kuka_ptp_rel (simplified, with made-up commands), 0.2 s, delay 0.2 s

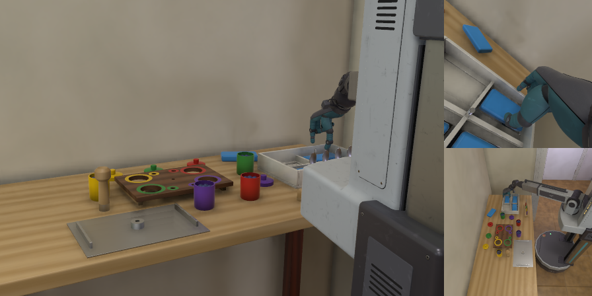R joints 20 83 159 24 -50 -40, 761 -178 75, 4 0 -100, 98 18 4, 33, tips 16 9 122, 15 80 123, 7 32 70, -8 28 64, -17 31 56. Torso joints 713. Base. Camera -598 592 464, 92 -30 -26, -31 -95 2

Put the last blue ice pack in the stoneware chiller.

PTP_REL {A1 -4.73, A2 0.09, A3 7.6, A4 -7.38, A5 2.09, A6 12.13}
GRIP(43.1)
SET_middle({middle_x -1.0, middle_y 1.7, middle_z 4.3})
SET_ring({ring_x 0.0, ring_y 1.8, ring_z 3.7})
SET_little({little_x -0.2, little_y -0.1, little_z 1.1})
